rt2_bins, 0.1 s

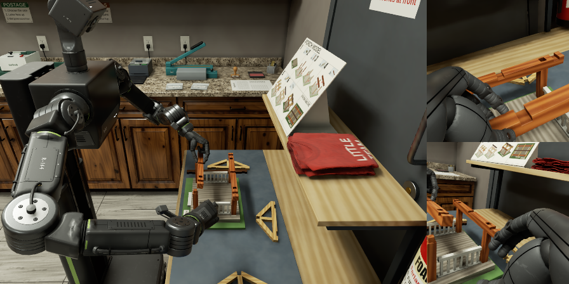R 446 -283 208, -15 63 -76, 76 56 32, 34, tips 13 15 104, 20 62 105, 5 63 105, -8 33 55, -18 33 50. L 436 17 197, 3 -50 -86, -100 -4 -2, 14, tips 12 -25 104, 18 -53 106, -1 -51 111, -8 -33 55, -18 -33 50. Base. Camera 481 -918 812, 0 87 -50, 100 0 0

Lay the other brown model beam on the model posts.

0 128 128 128 128 128 128 147 128 128 128 128 128 128 128 128 128 128 128 128 128 128 128 126 127 126 128 128 128 255 128 128 128 128 128 128 128 128 128 128 128 128 128 128 128 128 128 128
